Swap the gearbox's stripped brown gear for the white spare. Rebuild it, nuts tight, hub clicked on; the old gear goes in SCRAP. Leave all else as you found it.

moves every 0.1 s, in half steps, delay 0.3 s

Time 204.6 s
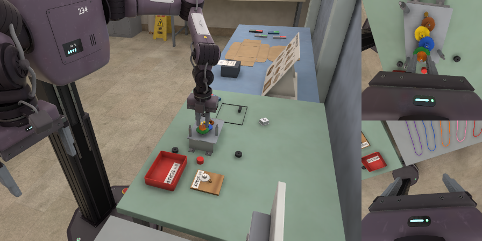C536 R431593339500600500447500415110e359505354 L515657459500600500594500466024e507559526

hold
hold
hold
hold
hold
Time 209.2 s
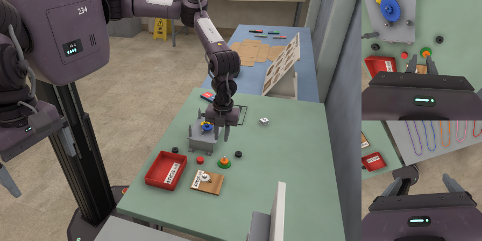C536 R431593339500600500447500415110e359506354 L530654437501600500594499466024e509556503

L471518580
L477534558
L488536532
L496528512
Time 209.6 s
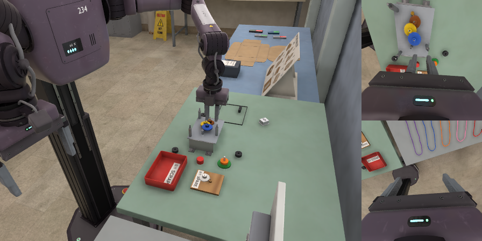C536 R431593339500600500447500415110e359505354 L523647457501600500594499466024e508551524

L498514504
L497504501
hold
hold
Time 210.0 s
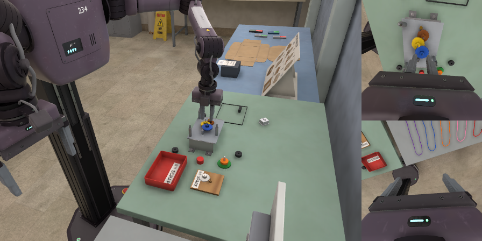C536 R431593339500600500447500415110e359505354 L520654465500600500594500466024e506554531

hold
hold
hold
L500500500
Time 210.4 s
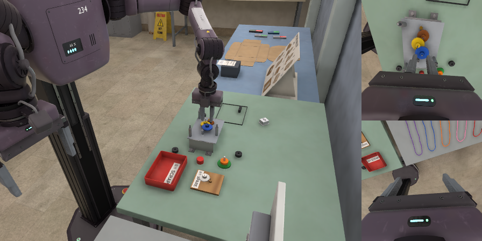C536 R431593339500600500447500415110e359505354 L520655465500600500594500466024e506554531

hold
hold
L497498501
hold
L497508501
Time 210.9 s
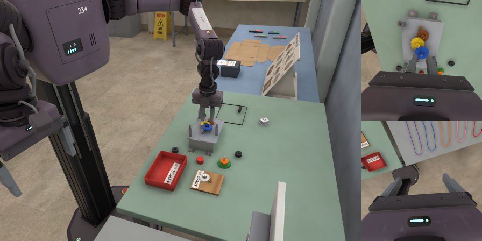C536 R431593339500600500447500415110e359505354 L520655465500600500594500466024e506555530

L499526502
L499534502
L499530502
L499520502
hold
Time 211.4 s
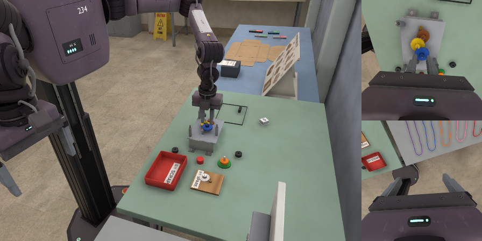C536 R431593339500600500447500415110e359505354 L520658465500600500594500466024e506556530

hold
L496498503498500499476
hold
hold
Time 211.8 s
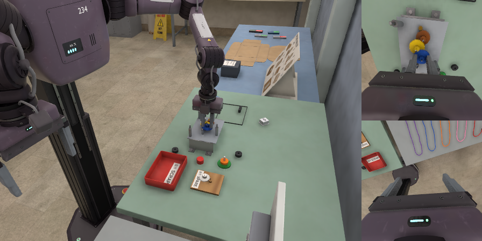C536 R431593339500600500447500415110e359505354 L520663465500600500594500466024e506558529

hold
L497500501502500501500
hold
hold
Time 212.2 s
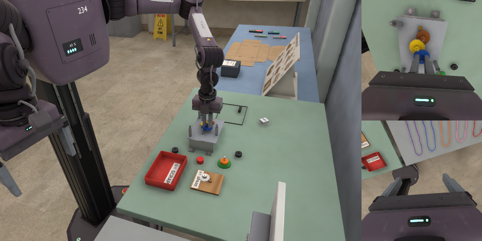C536 R431593339500600500447500415110e359505354 L520662465501600499594499466012e506558529

hold
L499482502
L499464502
L499450502
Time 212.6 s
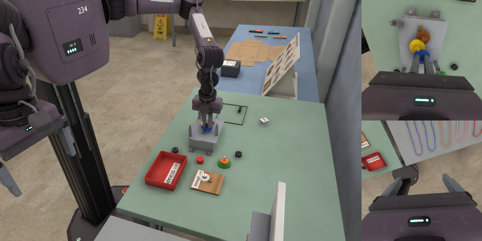C536 R431593339500600500447500415110e359505354 L520662465500600500594500466012e506558529

L504442500e502474501
L521440493e504472491
L546444485e509476478
L571470475e511486456
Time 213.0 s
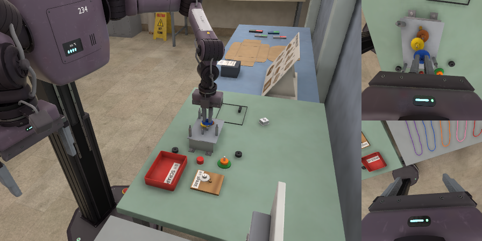C536 R431593339500600500447500415110e359505354 L520654465500600500594500466012e506555530

L588496468
L590526467
L584554471
L571572475
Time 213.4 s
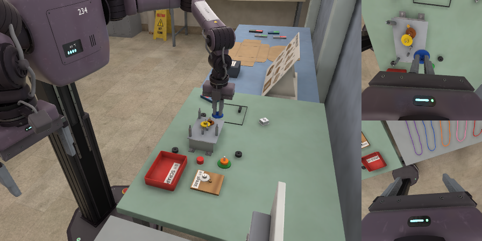C536 R431593339500600500447500415110e359506354 L533645461500600500594500466012e507550527

L556584483
L537588489
L521584495
L509568500
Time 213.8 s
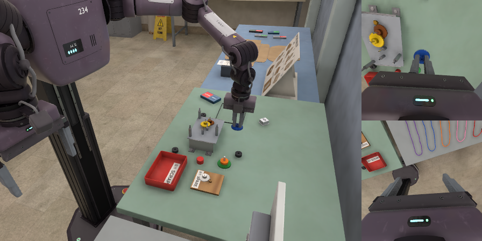C536 R431593339500600500447500415110e359505354 L550658454499600501594501466012e509556510

L501548503
L498530504
L496518503498500499512
L496508503
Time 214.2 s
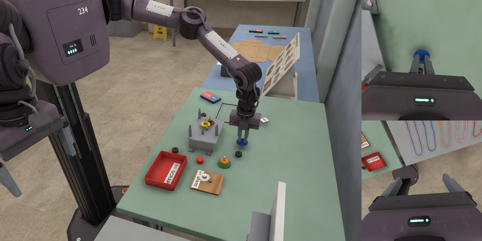C536 R431593339500600500447500415110e359505354 L555675452500600500594500466012e507567497

L496502503500500500500
hold
hold
hold
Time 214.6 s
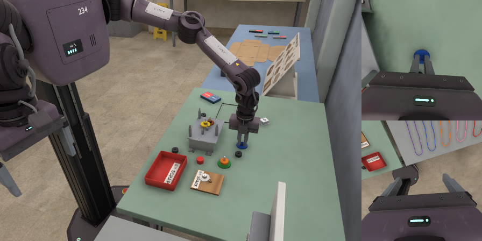C536 R431593339500600500447500415110e359505354 L555678452500600500594500466012e505570495

hold
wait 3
L497496505
hold
hold
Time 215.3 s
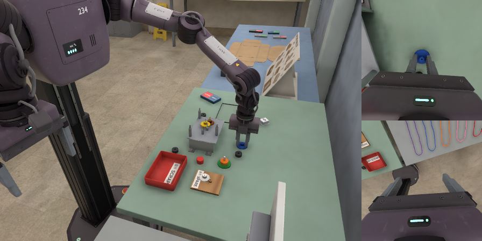C536 R431593339500600500447500415110e359505354 L555678452500600500594500466024e505570494

hold
L495484502
L494466504
L485442512e516458535
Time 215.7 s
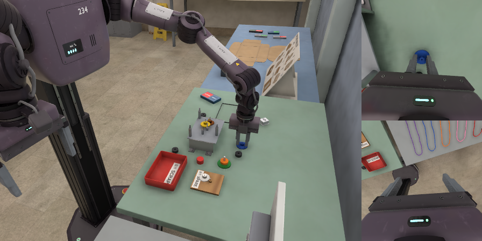C536 R431593339500600500447500415110e359505354 L555678453500600500594500466024e505570495

L470428519
L452428529
L435438536
L426450541
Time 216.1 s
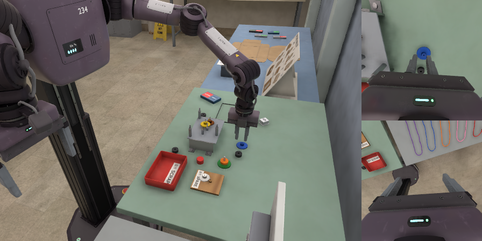C536 R431593338500600500447500415110e359505354 L553669454500600500594500466024e508565500

L419460544
L417472545
L420480543e486486560
L429490538
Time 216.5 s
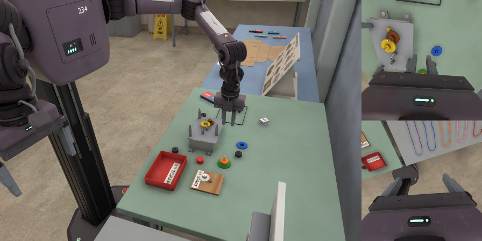C536 R431593339500600500447500415110e359505354 L539657461501600500594499466024e508556519

L442500531
L461508520
L478512512
L490508506
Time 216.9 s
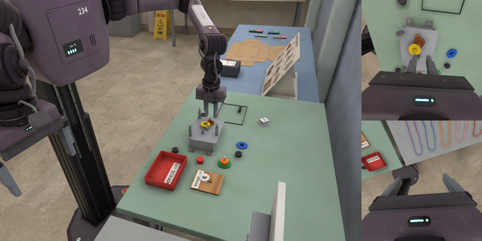C536 R431593339500600500447500415110e359505354 L524653469501600500594499466024e505553534

hold
hold
hold
hold
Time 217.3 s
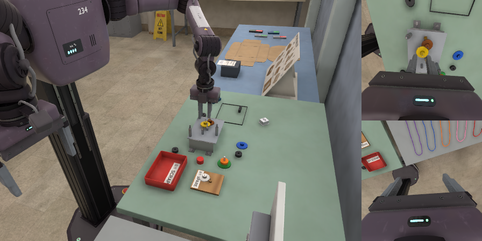C536 R431593339500600500447500415110e359505354 L518655472500600500594500466024e504554538

hold
L501500498
hold
hold
hold
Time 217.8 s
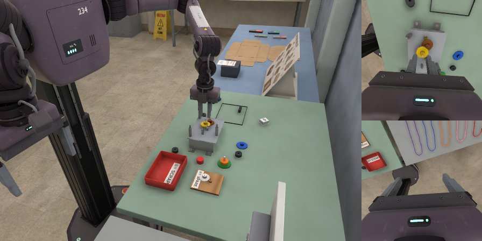C536 R431593339500600500447500415110e359505354 L518655472500600500594500466024e504554538

hold
L498510504
L498522504
L499532502
L500534500
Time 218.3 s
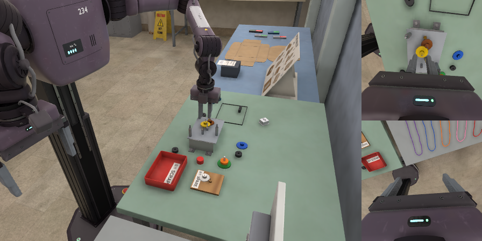C536 R431593339500600500447500415110e359505354 L519655472500600500594500466024e504554537

L499528502
L496518503
hold
hold
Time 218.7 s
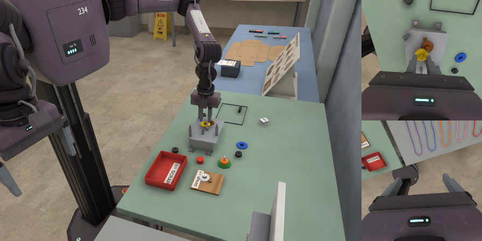C536 R431593339500600500447500415110e359505354 L519662472500600500594500466024e504557536

L500498500500500500476
hold
hold
hold
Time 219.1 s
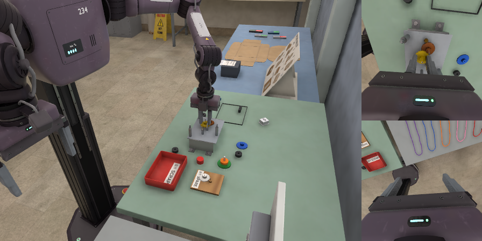C536 R431593339500600500447500415110e359505354 L519664472500600500594500466024e504558535

hold
hold
hold
hold
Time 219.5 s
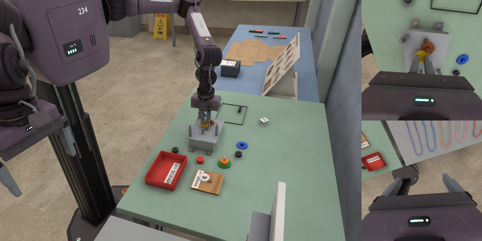C536 R431593339500600500447500415110e359505354 L519664472500600500594500466012e504558535

L499482502
L499466502
L496454503
L501450503
L520454501e503476499
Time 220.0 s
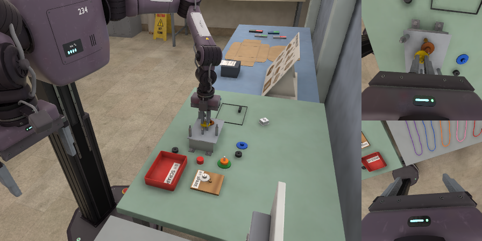C536 R431593339500600500447500415110e359505354 L519663472500600500594500466012e504557535

L546466498
L573488497
L593512498
L598530498
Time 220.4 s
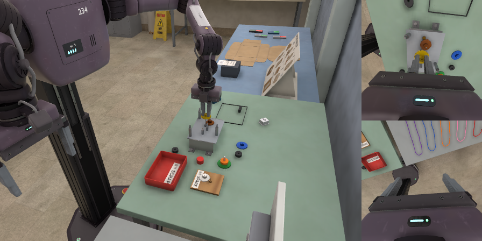C536 R431593339500600500447500415110e359506354 L521653472500600500594500466012e504553538

L595542498
L590552498
L581560498
L564566498
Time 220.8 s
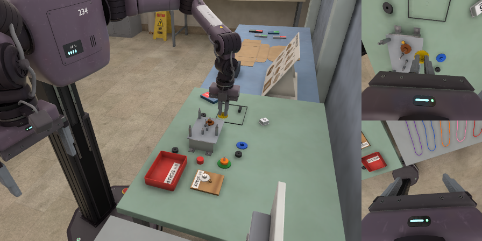C536 R431593339500600500447500415110e359506354 L539654471499600500594501466012e506554530

L546566498
L524556501
L508540502
L501526503
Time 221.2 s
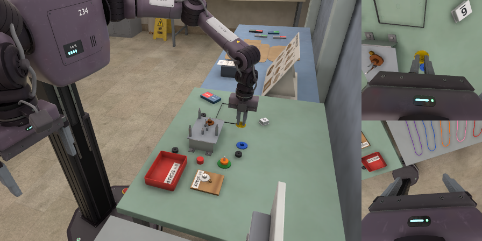C536 R431593339500600500447500415110e359506354 L557667471499600500594501466012e509562514

L496518503500500500512
hold
hold
hold
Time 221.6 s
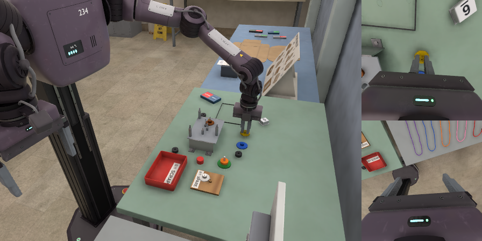C536 R431593339500600500447500415110e359506354 L561677471500600500594500466012e507569506

hold
hold
hold
hold
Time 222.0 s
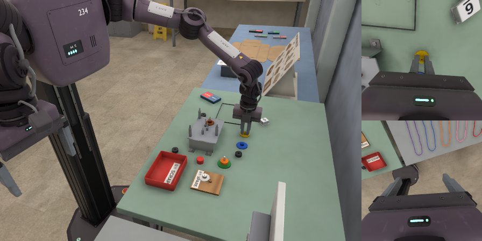C536 R431593339500600500447500415110e359506354 L561678470500600500594500466019e507570505

hold
hold
L496498503
hold
L496498503
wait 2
L496478503e503484499
L492456503
L478432504
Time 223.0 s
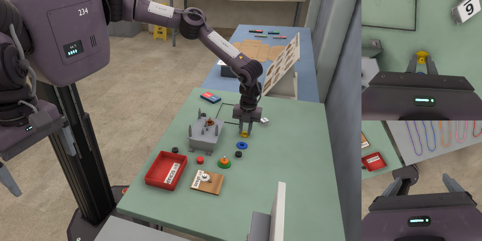C536 R431593339500600500447500415110e359506354 L561678471500600500594500466024e507569505

L455420509
L433422513
L413434517
L402450516500500500500
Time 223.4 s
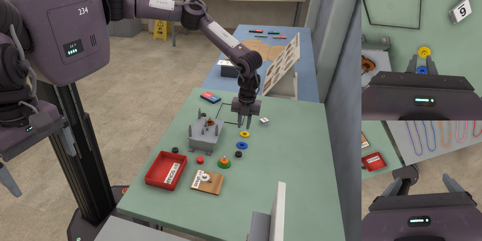C536 R431593339500600500447500415110e359506354 L558668471500600500594500466024e508563511

L398464516e482480563
L405480515
L419494513
L444508510
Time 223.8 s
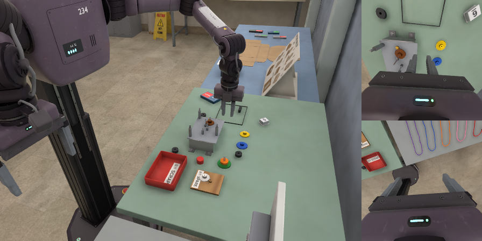C536 R431593339500600500447500415110e359506354 L542656474501600500594499466024e506555531

L468512506
L487508503
L495504502
hold
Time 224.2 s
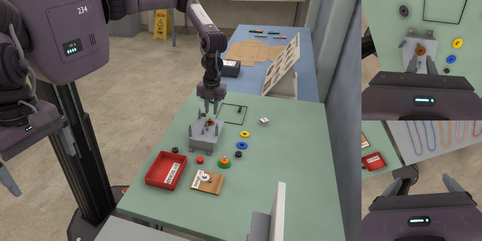C536 R431593339500600500447500415110e359505354 L524654476501600500594500466024e503553540

hold
hold
hold
L500498500
hold
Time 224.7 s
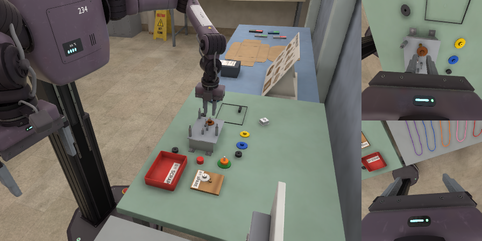C536 R431593339500600500447500415110e359505354 L524655477500600500594500466024e503554540

hold
L499500502
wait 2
L499512502
L499526502
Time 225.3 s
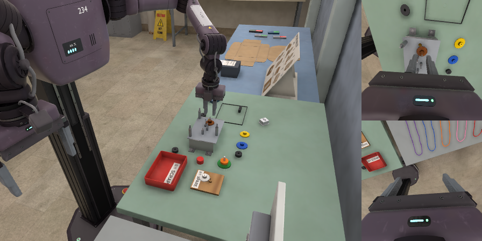C536 R431593339500600500447500415110e359505354 L524655477500600500594500466024e503554540

L499536502
L500540500
L499532502
L497520501
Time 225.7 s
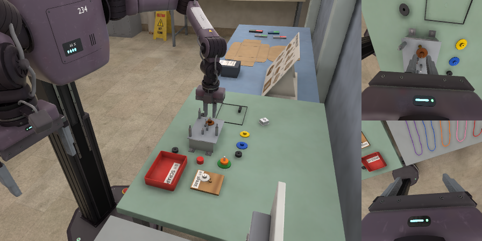C536 R431593339500600500447500415110e359505354 L524659477500600500594500467024e503555539

L497508501
hold
hold
L499498502500500500476
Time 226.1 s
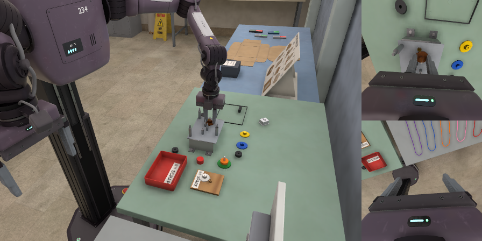C536 R431593339500600500447500415110e359505354 L524665477500600500594500466024e503558537

hold
hold
hold
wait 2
L497500501
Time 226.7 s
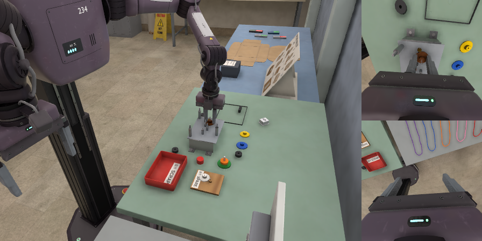C536 R431593339500600500447500415110e359505354 L524666477500600500594500466024e503558537

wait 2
L497482501
L497464501
L497452501e500480504
L496446498e500478504
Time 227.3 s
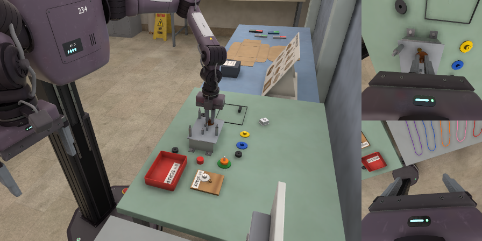C536 R431593339500600500447500415110e359505354 L524666477500600500594500466012e503558537

L488442489e502478501
L476440472
L459452448
L443470426
